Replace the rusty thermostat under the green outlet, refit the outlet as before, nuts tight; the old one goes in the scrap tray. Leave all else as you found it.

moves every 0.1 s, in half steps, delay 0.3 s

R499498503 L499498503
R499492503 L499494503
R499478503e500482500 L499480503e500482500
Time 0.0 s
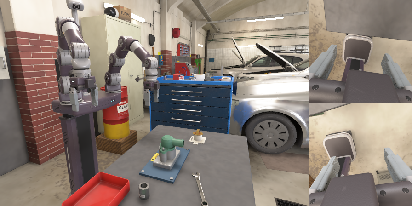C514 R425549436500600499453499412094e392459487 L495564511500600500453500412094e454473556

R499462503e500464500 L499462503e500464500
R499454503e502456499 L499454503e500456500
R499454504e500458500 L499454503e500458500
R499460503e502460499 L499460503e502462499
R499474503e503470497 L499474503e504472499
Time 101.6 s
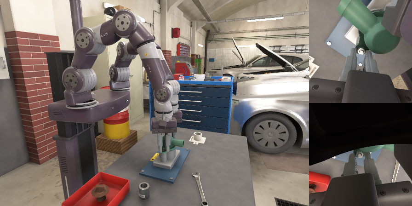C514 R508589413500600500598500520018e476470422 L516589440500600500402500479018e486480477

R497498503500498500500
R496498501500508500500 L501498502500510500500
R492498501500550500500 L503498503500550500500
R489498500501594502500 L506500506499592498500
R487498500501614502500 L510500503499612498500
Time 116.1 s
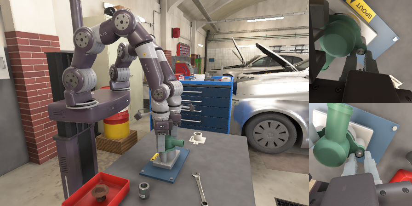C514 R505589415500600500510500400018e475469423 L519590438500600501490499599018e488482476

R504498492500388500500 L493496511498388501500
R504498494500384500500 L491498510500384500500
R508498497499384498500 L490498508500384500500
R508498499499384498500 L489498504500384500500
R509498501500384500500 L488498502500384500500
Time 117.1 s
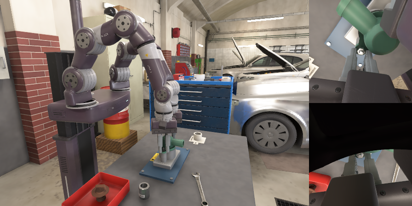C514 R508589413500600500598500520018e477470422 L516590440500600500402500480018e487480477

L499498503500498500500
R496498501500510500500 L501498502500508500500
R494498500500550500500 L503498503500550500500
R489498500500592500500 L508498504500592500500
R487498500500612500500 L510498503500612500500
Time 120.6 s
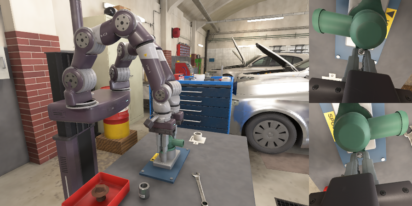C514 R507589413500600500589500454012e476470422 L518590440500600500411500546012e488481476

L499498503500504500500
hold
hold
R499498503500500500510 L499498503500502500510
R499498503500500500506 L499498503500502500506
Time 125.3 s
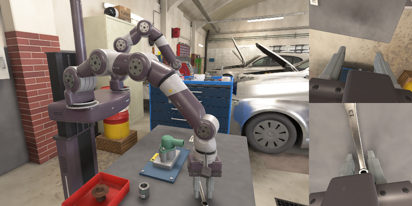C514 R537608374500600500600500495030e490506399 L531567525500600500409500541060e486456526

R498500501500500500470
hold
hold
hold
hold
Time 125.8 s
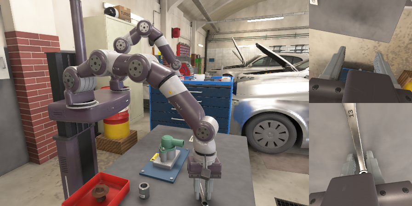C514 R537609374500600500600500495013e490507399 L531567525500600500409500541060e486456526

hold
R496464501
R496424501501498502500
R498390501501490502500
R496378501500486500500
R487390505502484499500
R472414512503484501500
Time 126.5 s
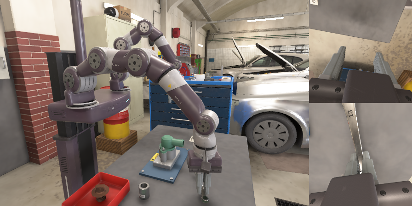C514 R537601374500600500600500496012e489500400 L531567525500600500409500541060e486456526

R442446523501484502500
R413474531500482500500
R412508532501486502500
R431534527501490502500
R461552516
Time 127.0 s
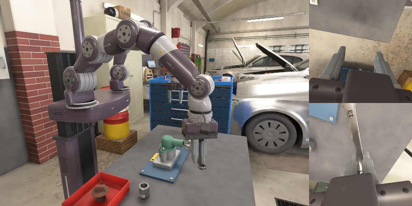C514 R530577376500600500599500510012e481479404 L531567525500600500409500541060e486456526

R486554507
R494536506
R493514509
R491502512
R491500512
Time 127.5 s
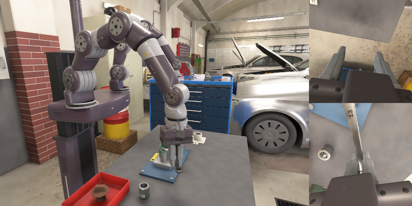C514 R516587382500600500598500518012e477476405 L531567525500600500409500541060e486456526

R491500510500502500500
R488500509500506500500
R484500510501506502500
R484498510501506502500
R481500511503510501500
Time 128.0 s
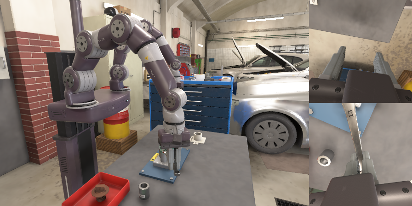C514 R514589385500600500598500517012e477477406 L531567525500600500409500541060e486456526

R478500510503512501500
R485498505500508500500
R494496502
hold
hold
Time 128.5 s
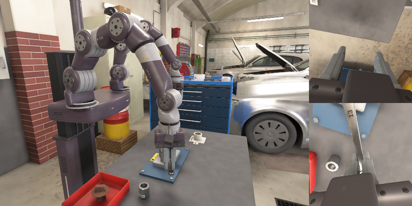C514 R511590387500600500600500508012e476475406 L531567525500600500409500541060e486456526

R484498502500514500500
R467498503500528500500
R459498504500536500500
R455498505501538502500
R453498511501542502500
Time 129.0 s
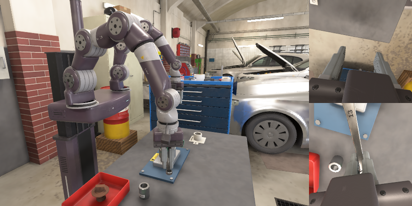C514 R509590387500600500600500502012e475474406 L531567525500600500409500541060e486456526

R450498516501546504500
R448498521503548503500
R448498527503550503500
R450496533503552503500
R452496537503552503500
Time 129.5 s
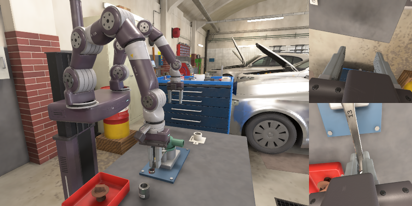C514 R498590389501600499593499464012e470471407 L531567525500600500409500541060e486456526

R455496542503552503500
R459496545503552503500
R466496546503550501500
R469496549503548501500
R475496549503544503500
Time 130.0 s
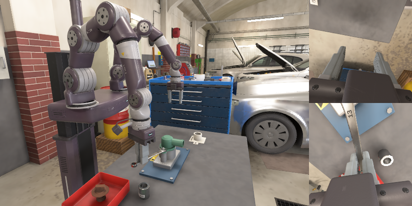C514 R487590397501600499565499424012e465467410 L531567525500600500409500541060e486456526

R479496548505542502500
R485496546503538501500
R487496541503532501500
R491496529503518501500
hold
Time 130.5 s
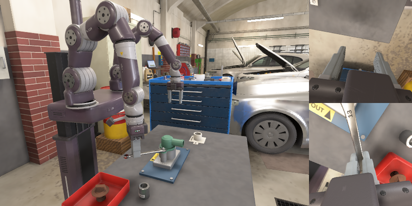C514 R481590407500600499527499404012e464465416 L531567525500600500409500541060e486456526

R496496512503502501500
hold
hold
R496496501503494501500
R497496492503486501500
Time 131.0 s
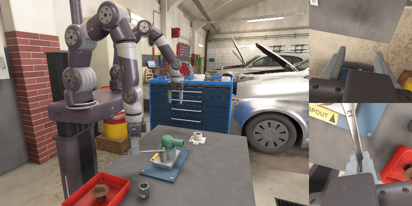C514 R480590411500600499513499401012e465464419 L531567525500600500409500541060e486456526

R490496489
R481496490500494500500
R473494489
R473490484500494500500
R488492472500480500500
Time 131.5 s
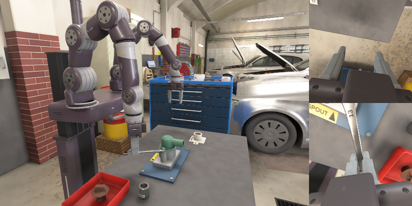C514 R479589410500600500517500402012e464464417 L531567525500600500409500541060e486456526

R509496459500464500500
R525498446500452500500
R534498441500444500500
R544500439499436498500
R556498442499430498500
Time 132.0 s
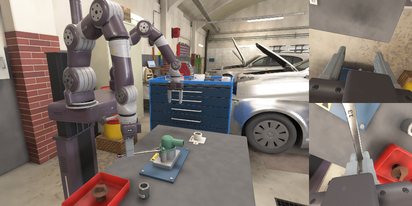C514 R476588402500600501537501407012e461464411 L531567525500600500409500541060e486456526

R568498448499426498500
R577498455499424498500
R586498467499422498500
R591498480499420496500
R592498495499422496500
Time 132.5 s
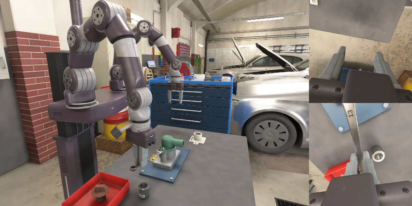C514 R489588387499600501581501442012e465468405 L531567525500600500409500541060e486456526

R590498508501424497500
R587498522501426497500
R579498531501428497500
R569496539501434497500
R559496545501440497500
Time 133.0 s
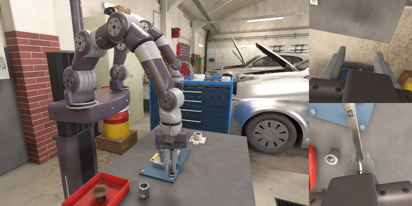C514 R514588382498600500599501513012e477477404 L531567525500600500409500541060e486456526

R545498543501448497500
R533498539501458497500
R512500528499476498500
R496502512
R488502507
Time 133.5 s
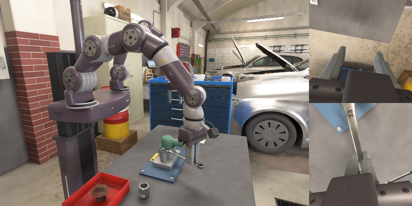C514 R532588391499600500574501567012e485483410 L531567525500600500409500541060e486456526

R487502505
R486502503502504499500
R485500499500508500500
R483498500500508500500
R481500500501508502500
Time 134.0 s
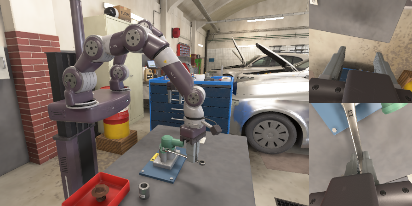C514 R532589395500600499567501575012e486483413 L531567525500600500409500541060e486456526

R480500497501510502500
R477500495501514502500
R486496497
hold
hold
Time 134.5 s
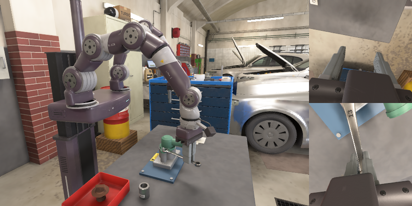C514 R529590395500600500573500569012e484481412 L531567525500600500409500541060e486456526

hold
R487498492500512500500
R473498484500524500500
R465498481500532500500
R458498477499538503500
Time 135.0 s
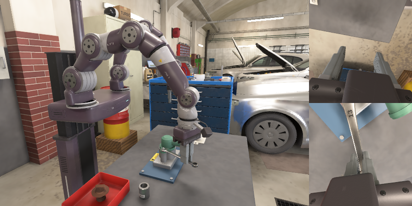C514 R527589394499600500575500566012e484481412 L531567525500600500409500541060e486456526

R449498476499544503500
R443498478499548503500
R439498484499550504500
R435498490500550506500
R432498495502550506500
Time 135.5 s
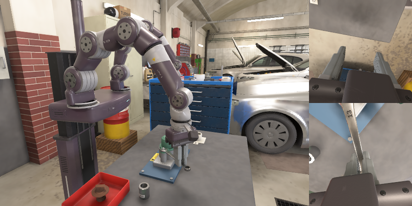C514 R520589390501600500591499541012e479478409 L532568525499600500409500541060e486456526

R432498501502552506500
R432498507503550508500
R432498512505548507500
R436498517505546507500
R440498522505544507500
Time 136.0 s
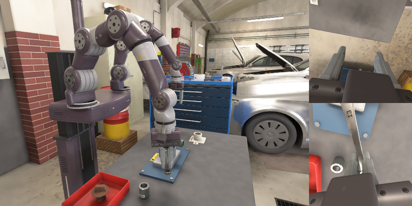C514 R508589387503600498600497496012e473473407 L532568525499600500409499541060e486456526

R443498525505540507500
R449498525505534509500
R463498520505520509500
R472498516506510506500
hold
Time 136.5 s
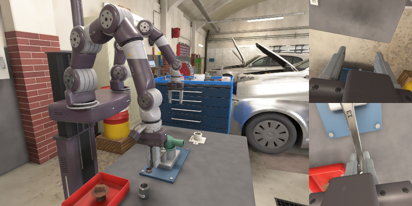C514 R497589389503600498591496458012e468469408 L531567525499600500409499541060e486456526

hold
R469500520505514507500
R460500525505524507500
R456500531505530507500
R455500535505532507500
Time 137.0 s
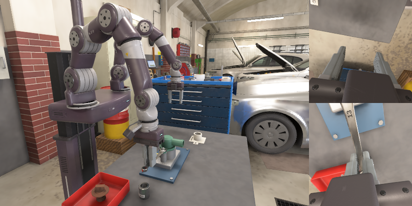C514 R495589390503600498587497451012e467469408 L532567525499600500409499541060e486456526

R458500536506532506500
R462500535507528508500
R468500530507518508500
hold
R478500523506506506500
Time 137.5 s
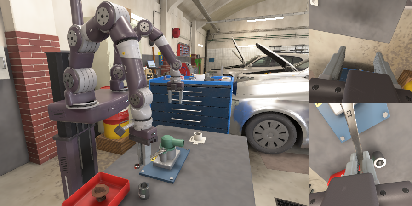C514 R489589394503600497574496432013e465467410 L531567524500600500409499541060e486456526

hold
R480500520506504506500
R491500510506494506500
R500500500506486506500
R498500490503486503500
R493498481
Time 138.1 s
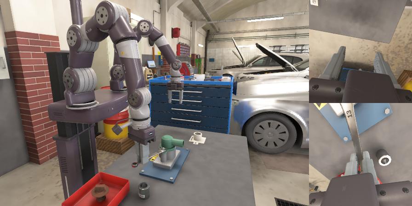C514 R488589395502600498570497428013e465466410 L531567524500600500409499541060e486456526

R487494475
R484486474
R488464485
R495442504498504501500
R496440537501516502500
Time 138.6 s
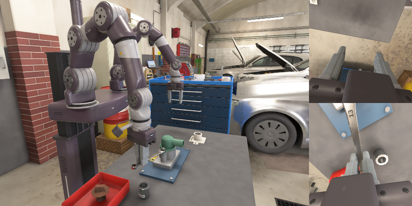C514 R487589391500600500574500433012e464467407 L531567525500600500409500541060e486456526

R495452570501532502500
R495472598500554500500
R491488618502572499500
R488496627502582499500
R488500627503584501500
